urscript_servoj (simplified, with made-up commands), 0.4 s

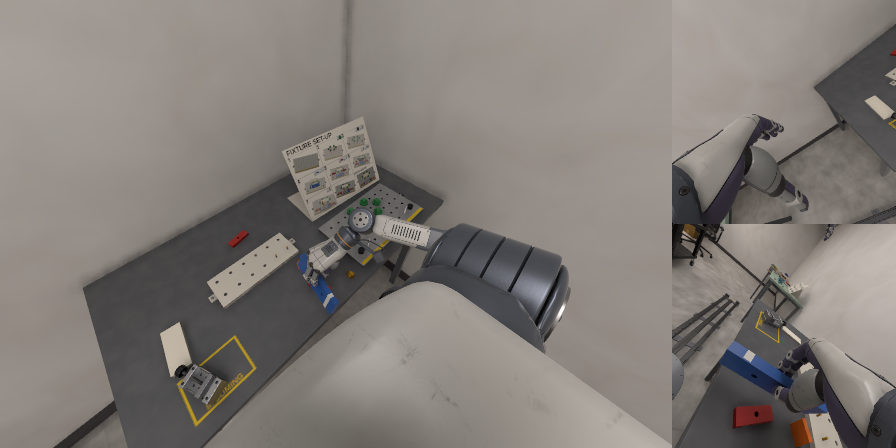R joints -15 50 -6 111 99 -60 -79, 358 -229 102, 11 31 -94, 16 93 32, 10, tips 15 33 124, 24 58 125, 6 59 125, -10 43 56, -22 42 51. L joints -33 71 82 117 89 -103 9, 332 511 484, 0 0 -100, -100 0 0, 96, tips 15 12 123, 21 -106 124, 4 -106 125, -13 -107 122, -28 -104 102. Torso joints 874. Base. Head -45 50. Camera 105 -55 721, 45 -45 -77, -71 -71 0
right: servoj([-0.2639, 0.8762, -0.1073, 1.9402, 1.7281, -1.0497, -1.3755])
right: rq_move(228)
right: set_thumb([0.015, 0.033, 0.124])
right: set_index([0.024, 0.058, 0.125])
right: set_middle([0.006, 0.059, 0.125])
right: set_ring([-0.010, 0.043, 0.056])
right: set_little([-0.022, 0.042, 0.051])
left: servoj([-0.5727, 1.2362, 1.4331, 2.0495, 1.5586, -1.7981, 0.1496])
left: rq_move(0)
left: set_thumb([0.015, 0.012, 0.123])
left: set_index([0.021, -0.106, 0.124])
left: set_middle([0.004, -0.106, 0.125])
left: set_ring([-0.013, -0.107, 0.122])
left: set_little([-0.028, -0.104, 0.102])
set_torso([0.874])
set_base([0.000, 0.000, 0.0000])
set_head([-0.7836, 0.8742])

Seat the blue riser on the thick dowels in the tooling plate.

right: servoj([-0.2822, 0.6668, -0.1904, 1.9776, 1.6378, -0.8338, -1.3120])
right: rq_move(255)
right: set_thumb([0.018, 0.060, 0.113])
right: set_index([0.021, 0.044, 0.120])
right: set_middle([0.005, 0.045, 0.119])
right: set_ring([-0.011, 0.043, 0.056])
right: set_little([-0.021, 0.041, 0.051])
left: servoj([-0.5723, 1.2343, 1.4338, 2.0497, 1.5587, -1.7984, 0.1484])
set_base([0.000, 0.000, 0.0001])
set_head([-0.7813, 0.8740])
